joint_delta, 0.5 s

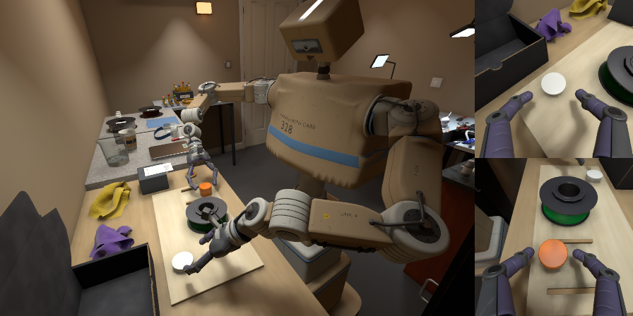R joints 86 65 -105 110 -36 16 148, 381 -219 52, 14 68 -72, 98 -20 0, 63, tips 0 -40 146, 0 39 147. L joints 61 29 -60 86 -51 -20 161, 547 85 64, 48 -56 -68, -77 -64 0, 69, tips 0 43 146, 0 -43 147. Torso joints 498. Base. Camera 665 495 542, -47 -76 -45, -84 54 -3

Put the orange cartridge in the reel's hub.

R492497504498503496498491t500505500i500495500 L498499499497503501496501t500500500i500500500 T502 B500500500
